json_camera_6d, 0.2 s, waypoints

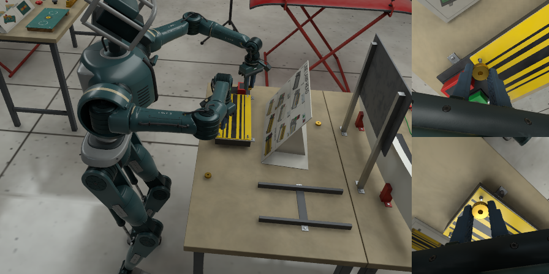R 58 -51 1555, -3 75 66, -72 -47 50, 24. L 203 -239 1778, -3 76 65, -80 38 -47, 25. Base. Camera 1092, 3 -75 -66
{"right": {"position": [0.058, -0.051, 1.555], "rotation": [-0.689, 0.461, -0.559, -0.724, -0.473, 0.502], "gripper": 0.024}, "left": {"position": [0.203, -0.239, 1.778], "rotation": [0.605, 0.530, -0.595, -0.796, 0.376, -0.474], "gripper": 0.025}, "base": [0.000, 0.000, 0.000]}

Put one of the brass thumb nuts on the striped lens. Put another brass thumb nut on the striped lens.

{"right": {"position": [0.057, -0.038, 1.569], "rotation": [-0.696, 0.453, -0.557, -0.717, -0.476, 0.509], "gripper": 0.000}, "left": {"position": [0.201, -0.225, 1.791], "rotation": [0.605, 0.523, -0.600, -0.796, 0.380, -0.471], "gripper": 0.001}, "base": [0.000, 0.000, 0.000]}
